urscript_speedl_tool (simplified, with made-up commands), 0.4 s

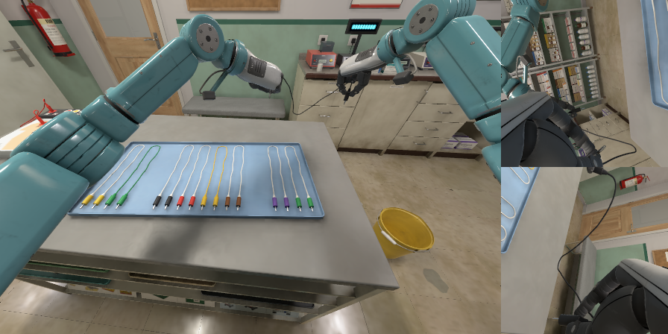R 302 181 532, 33 84 43, -78 -1 62, 0, tips 17 36 124, 17 58 125, 7 45 63. L 57 163 497, 27 56 78, -94 0 33, 0, tips 16 -36 124, 16 -57 126, 7 -45 62. Base. Head 0 43. Camera 388, 0 68 73, 100 0 0

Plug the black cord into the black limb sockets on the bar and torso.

right: speedl(in_tool([-0.001, 0.000, 0.000, 0.00, 0.00, 0.00]), a=5)
right: rq_move(254)
right: set_thumb([0.000, 0.000, 0.000])
right: set_index([0.000, 0.000, 0.000])
right: set_middle([0.000, 0.000, 0.000])
left: speedl(in_tool([0.000, 0.000, 0.000, 0.00, 0.00, 0.00]), a=5)
left: rq_move(255)
left: set_thumb([0.000, 0.000, 0.000])
left: set_index([0.000, 0.000, 0.000])
left: set_middle([0.000, 0.000, 0.000])
set_base([0.047, 0.158, 0.055])
set_head([0.00, 0.00])
